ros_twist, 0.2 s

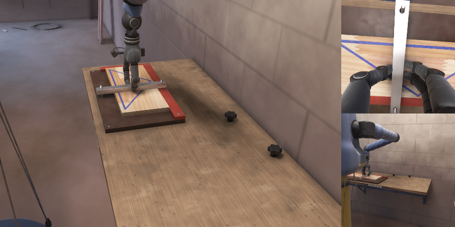R 652 37 878, -2 1 -100, 15 99 1, 23, tips 0 -24 176, 15 22 177, -15 22 178. Base. Camera 203 -1236 1475, 39 79 -48, 90 -43 2

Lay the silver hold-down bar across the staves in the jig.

twist: {linear: {x: 0.000, y: 0.000, z: 0.000}, angular: {x: 0.00, y: 0.00, z: 0.00}}
gripper: {position: 0.027}
thumb: {thumb_x: 0.000, thumb_y: -0.039, thumb_z: 0.006}
index: {index_x: 0.000, index_y: 0.037, index_z: 0.005}
middle: {middle_x: 0.000, middle_y: 0.037, middle_z: 0.008}
cmd_vel: {linear: {x: 0.000, y: 0.000}, angular: {z: 0.00}}
